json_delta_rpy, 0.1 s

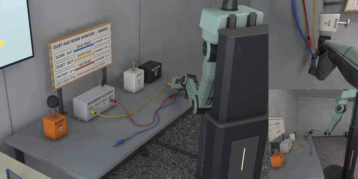R 788 -207 31, 51 -62 -60, 77 64 -1, 2, tips 22 40 128, 24 70 131, 8 52 79, -14 49 71. Base. Camera -1298 892 1120, 85 -31 -42, -35 -94 0

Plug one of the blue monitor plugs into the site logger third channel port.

{"arm": {"position": {"x": -5.3, "y": 21.0, "z": 4.5}, "rotation": {"roll": -0.7, "pitch": 0.0, "yaw": 3.4}, "grip": 0.00, "thumb": {"thumb_x": 0.5, "thumb_y": 0.9, "thumb_z": -0.5}, "index": {"index_x": 0.5, "index_y": -1.0, "index_z": -0.5}, "ring": {"ring_x": 0.0, "ring_y": 0.4, "ring_z": -1.0}}}
